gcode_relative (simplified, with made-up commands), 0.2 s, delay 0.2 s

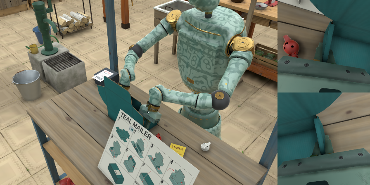R 628 -117 31, 49 4 -87, 9 -100 1, 9. L 604 107 27, 48 4 -88, 10 -100 0, 9. Base. Camera 1201 858 1001, -48 -63 -61, -79 61 -1

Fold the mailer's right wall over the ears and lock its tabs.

T1 G91 G1 X0.0 Y0.3 Z-6.0 A0.0 B0.0 C0.0 S6.1
T2 G91 G1 X0.0 Y0.0 Z0.0 A0.0 B0.0 C0.0 S0.0
